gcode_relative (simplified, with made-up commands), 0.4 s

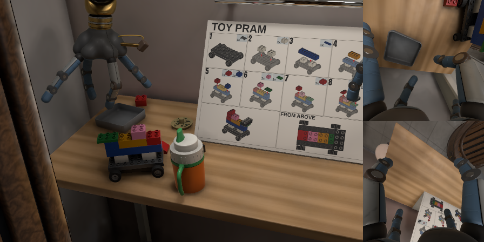R 603 -336 220, 0 0 -100, 0 100 0, 195, tips 0 -110 179, 109 0 179, 0 109 179, -109 0 179. L 515 409 107, -22 2 -97, -25 -97 3, 68, tips 0 49 179, 146 0 158, 0 -38 179, -146 0 157. Base. Camera -314 -594 716, 66 58 -48, 62 -78 -10

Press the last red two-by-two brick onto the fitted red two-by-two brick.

T2 G91 G1 X22.0 Y29.2 Z-17.3 A1.8 B2.0 C6.4 S43.1
T2 M100 (thumb) 0.0 -8.2 -2.0
T2 M100 (middle) 0.0 7.3 -2.9
T2 M100 (ring) 1.1 0.0 1.1
